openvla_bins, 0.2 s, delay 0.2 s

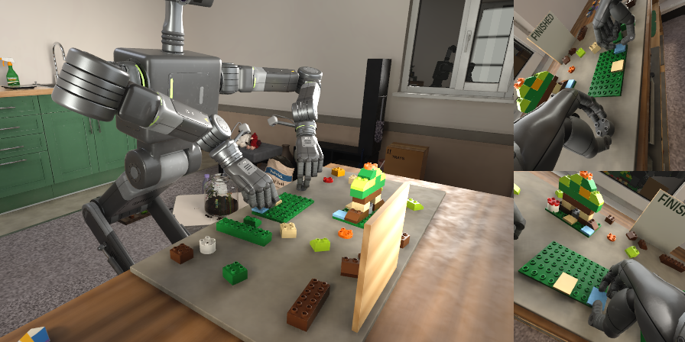R 10 92 842, 12 87 47, 82 18 -55, 7, tips 17 30 107, 18 61 108, 6 44 74, -10 40 66, -21 39 60. L 135 33 1002, -1 95 31, -2 -31 95, 28, tips 15 -24 125, 24 -67 126, 6 -67 126, -9 -40 66, -21 -39 60. Base. Camera 1117, 1 -95 -31

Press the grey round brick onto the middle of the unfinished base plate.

128 132 129 128 128 128 9 128 129 128 128 128 128 128 128 128 128 128 128 128 128 128 128 128 128 128 128 128 26 128 118 124 127 132 126 128 133 126 128 128 127 128 128 127 128 128 128
